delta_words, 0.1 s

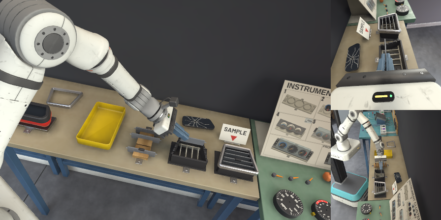R 145 621 504, 78 61 -14, -17 0 -98, 2. Camera 1560, 9 70 71, 99 -12 0

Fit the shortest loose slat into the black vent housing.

R left 1 down 4 away 2 close 2
